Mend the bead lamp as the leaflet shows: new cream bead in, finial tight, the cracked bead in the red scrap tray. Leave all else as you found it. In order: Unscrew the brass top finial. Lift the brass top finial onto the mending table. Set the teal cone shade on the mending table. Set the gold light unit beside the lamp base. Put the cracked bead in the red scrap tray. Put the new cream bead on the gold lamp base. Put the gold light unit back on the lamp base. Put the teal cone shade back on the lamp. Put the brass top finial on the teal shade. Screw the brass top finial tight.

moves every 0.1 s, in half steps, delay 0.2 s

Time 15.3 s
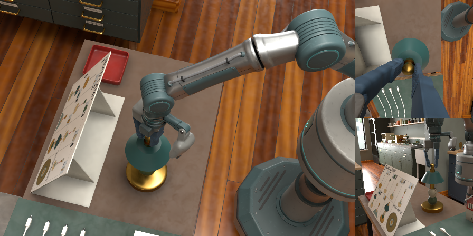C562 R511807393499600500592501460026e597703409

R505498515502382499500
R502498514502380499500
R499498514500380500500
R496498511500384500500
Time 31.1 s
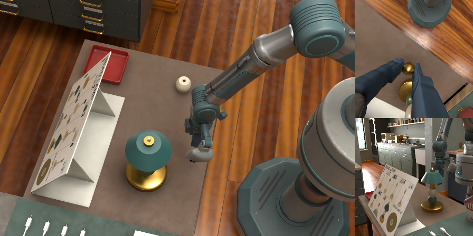C562 R546851411501600500510500400026e595705416

R503554500
R503532500
R503516500
R502504499
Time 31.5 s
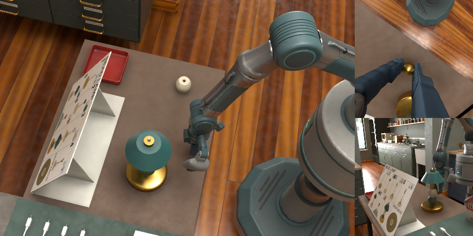C562 R547865411500600500509500400026e589715415

hold
hold
hold
R501508502
R501518502
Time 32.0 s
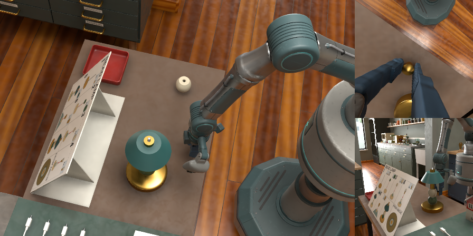C562 R546866411500600500509500400026e588716415

R503518500
R503508500
hold
R503500500500500500516
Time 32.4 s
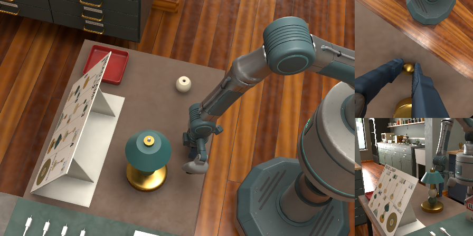C562 R546870411500600500509500400026e587719415

hold
hold
hold
hold
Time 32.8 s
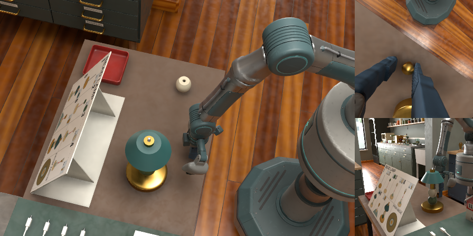C562 R546870411500600500509500400042e586719415

hold
R503484497
R503464495
R502434496
R500410497
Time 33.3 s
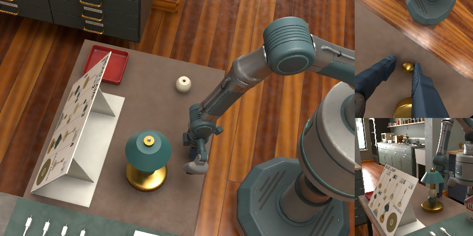C562 R546867410500600500509500400042e588717414

R495394497
R490390495
R480390488500498500500
R471392485500496500500
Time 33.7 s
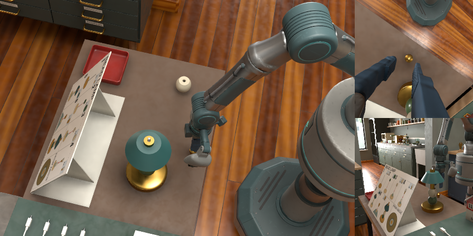C562 R545846410500600500509500400042e597702415

R461396478
R454400476499496498500
R444406471499494498500
R439410468500494500506
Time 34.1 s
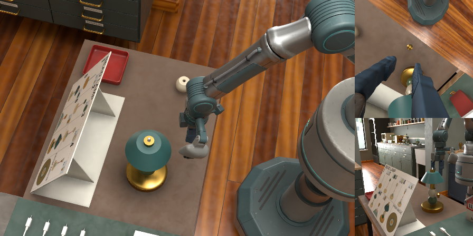C562 R537824405500600500511500401042e605694414

R433416465500496500500
R432418463500496500500
R430422465500494500500
R433426465500494500500
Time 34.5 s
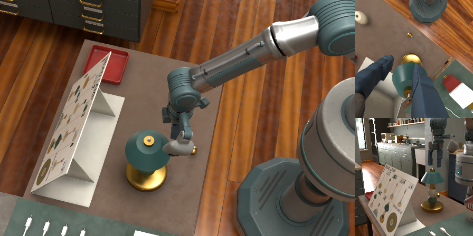C562 R523806398500600500515500401048e605694411

R443446470
R455472475500498500500
R473508487
R489532493
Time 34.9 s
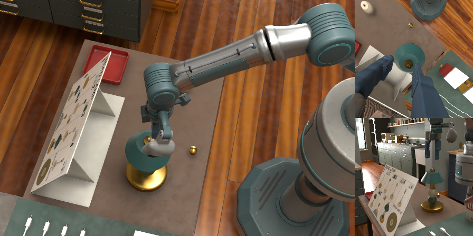C562 R511795391500600500518500402048e600701408

R499532498
R503518500
R503506500
hold
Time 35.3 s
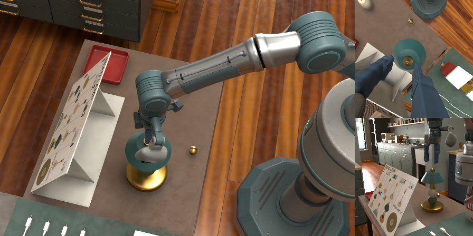C562 R509801390500600500518500402048e597704407

hold
hold
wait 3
R504514502
R503534503
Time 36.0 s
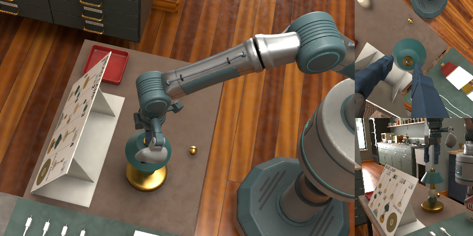C562 R509801390500600500518500402048e597704407

R501548502
R501546502
R503532503
R502518506
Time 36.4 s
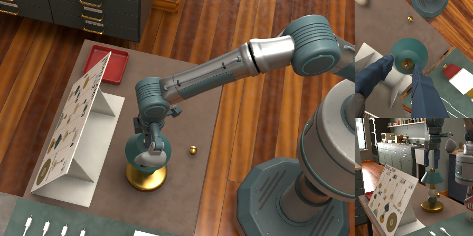C562 R509810390501600500518500402048e594708407

R502506506
hold
hold
R503496500498500501474
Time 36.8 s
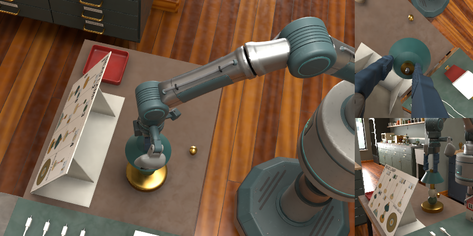C562 R508813391500600500518500402048e594709407

hold
hold
R504498502
hold
hold
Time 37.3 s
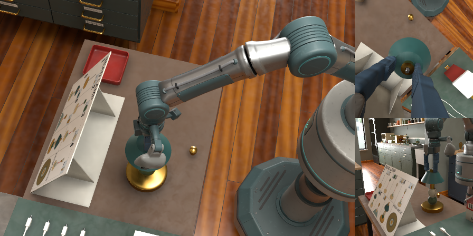C562 R508813391500600500518500402028e594708407

hold
hold
R503476500
R503452500
R503426500
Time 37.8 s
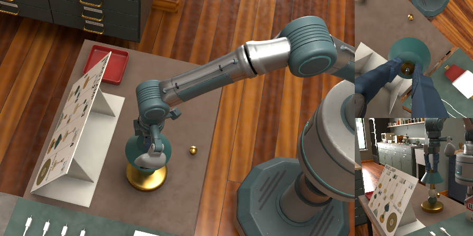C562 R508812391500600500518500402028e594708407

R504414502
R504402502
R504396505
R506396516502502499500
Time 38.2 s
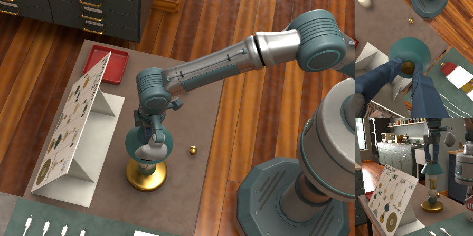C562 R509795391500600500518500402027e598702408

R509408532502504499500
R516450555500510500500
R520496575500512500500
R522538584500514500500
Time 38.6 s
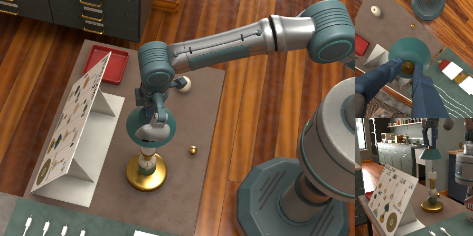C562 R510778398500600500514500401027e603696412

R522560581500514500500
R522570578500514500500
R520572575501514502500
R520576572503512500500
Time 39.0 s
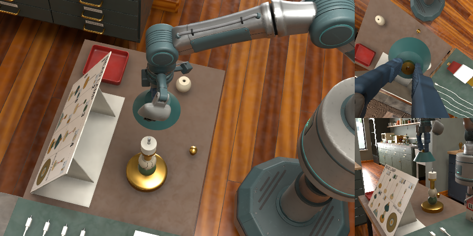C562 R513790415500600499504499400027e604695419

R520580567502512499500
R517586559500510500500
R514590551501510502500
R512596542501508502500
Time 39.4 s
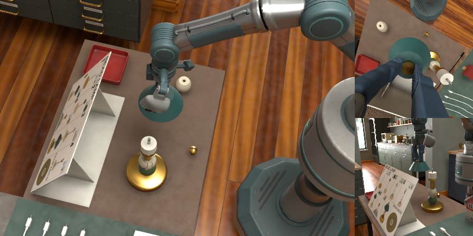C562 R516810431501600499495499400027e600699426

R512598532501506502500
R508600525501504502500
R507602515
R506602508500502500500
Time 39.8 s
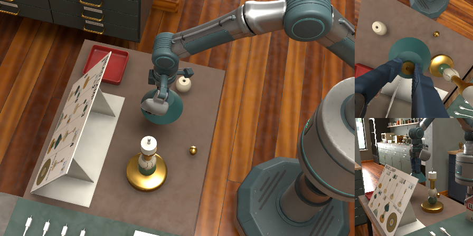C562 R518832438500600500491500400027e593708430

R504596502
R503576500
R503552500
R503528500
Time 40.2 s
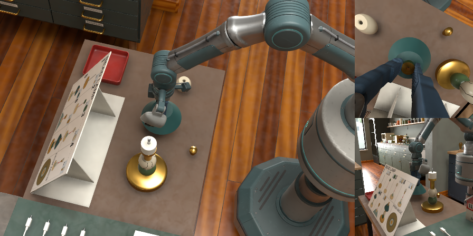C562 R518852438501600500490500400027e586720432

R503514500
R503504500
hold
hold
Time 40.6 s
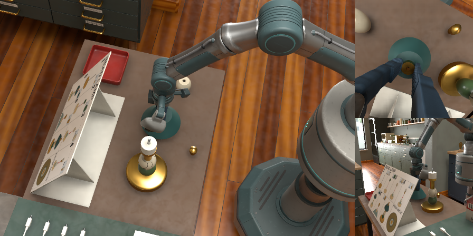C562 R518855438500600500490500400027e585723432

R503506500
R503516500
R503518500501500502500
R503510500
hold
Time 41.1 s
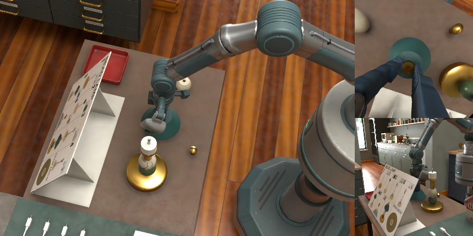C562 R518858438500600500490500400027e584725432

R503498500500500500521
hold
hold
hold
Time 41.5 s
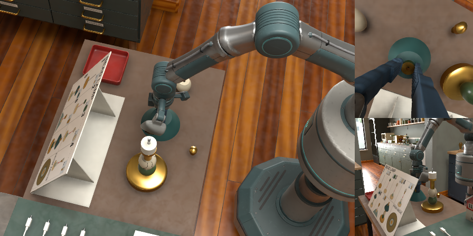C562 R518859438500600500490500400044e584725432

hold
R503498500
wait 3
R503484497
R502466496
R502436496
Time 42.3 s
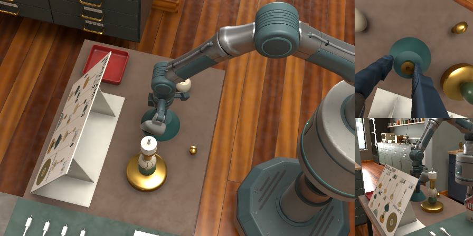C562 R518859438500600500490500400048e584725432

R502412496
R499394490500498500500
R499392480500496500500
R496394467499494498500
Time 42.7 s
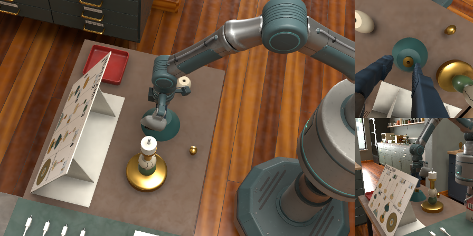C562 R518845437500600500490500400048e589714430

R493400458499492498500
R490406445500490500500
R489412435500488500500
R488422424499486498500
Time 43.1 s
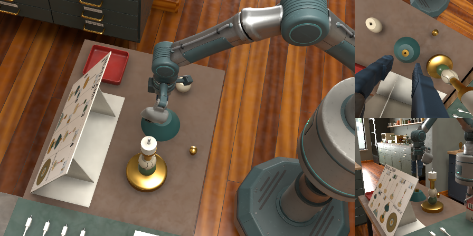C562 R516823430500600500495500400048e596704425

R485430418499484498514
R486436412500484500500
R484438411500486500500
R486444410499486498500
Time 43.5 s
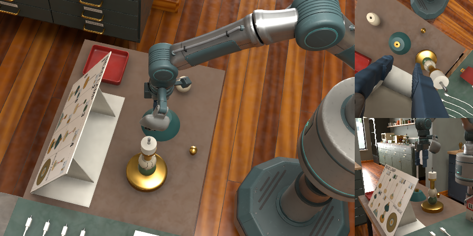C562 R513807413500600500506500400056e599700417

R486456412497484500500
R489492428498486501500
R491528447500492500500
R497546471500496500500
